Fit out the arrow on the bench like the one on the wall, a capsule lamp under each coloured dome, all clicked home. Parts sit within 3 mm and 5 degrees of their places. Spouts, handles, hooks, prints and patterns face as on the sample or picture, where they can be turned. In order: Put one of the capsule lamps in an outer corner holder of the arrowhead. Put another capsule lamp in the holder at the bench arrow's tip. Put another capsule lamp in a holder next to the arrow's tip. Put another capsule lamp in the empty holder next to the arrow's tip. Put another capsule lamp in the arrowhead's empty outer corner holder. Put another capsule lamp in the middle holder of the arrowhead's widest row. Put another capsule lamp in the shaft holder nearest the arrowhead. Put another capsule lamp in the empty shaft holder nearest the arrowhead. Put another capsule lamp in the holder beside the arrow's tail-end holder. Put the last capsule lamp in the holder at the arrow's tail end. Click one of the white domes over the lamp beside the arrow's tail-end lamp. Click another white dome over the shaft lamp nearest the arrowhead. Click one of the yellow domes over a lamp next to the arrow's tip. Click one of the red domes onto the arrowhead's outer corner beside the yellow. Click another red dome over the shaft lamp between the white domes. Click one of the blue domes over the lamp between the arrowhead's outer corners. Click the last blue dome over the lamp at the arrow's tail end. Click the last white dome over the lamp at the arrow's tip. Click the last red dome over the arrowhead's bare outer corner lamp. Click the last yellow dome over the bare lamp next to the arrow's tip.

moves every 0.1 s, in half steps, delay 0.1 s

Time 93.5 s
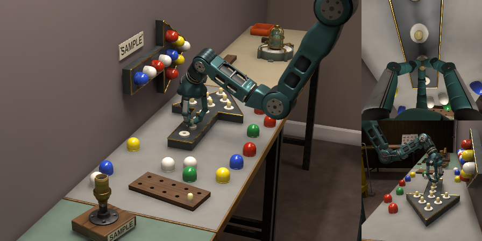C523 R507703719499600500556501417009t500489651i511506652m487507652e573670679

R500488497t500499499i500500499m499501500
R500476494t500498499i501501500m498501500
R500468484500498500500t500491500i508505500m492504500
R499472469t500489501i509505501
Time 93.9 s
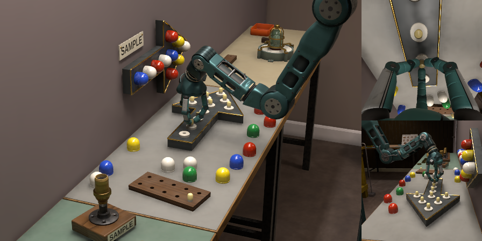C523 R507701719500600500556500417014t500486651i513507652m485508652e572670679

R499484442500498500500m494503501
R500496412
R499502397500498500500
R500504391
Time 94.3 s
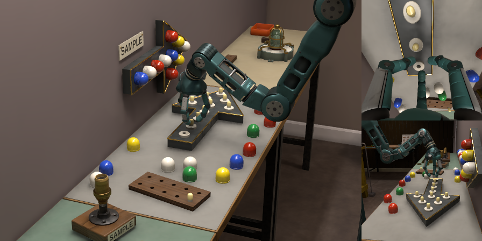C523 R507697707500600500557500418033t500476652i521512652m479512652e573671674

R501504390499498499500
R500504391499496499500
R498504392
R500504391500498500500
